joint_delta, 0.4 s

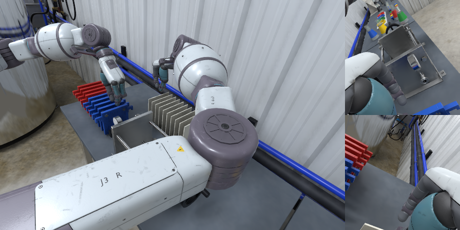R joints 130 19 -87 76 112 -57 -28, 826 159 188, -1 10 -100, 16 98 10, 3, tips 22 41 153, 24 75 155, 8 54 93. L joints 110 63 -61 117 111 -73 -33, 616 191 172, 0 -3 -100, -8 100 -3, 7, tips 22 -39 153, 24 -78 155, 8 -54 93. Torso joints 278. Base. Camera 323 -443 605, 57 57 -59, 74 -66 9

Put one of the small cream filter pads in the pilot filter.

R505484485489477511519500t500500500i500501500m500500500 L501500501499501500500501t500500500i500500500m500500501 B500500500
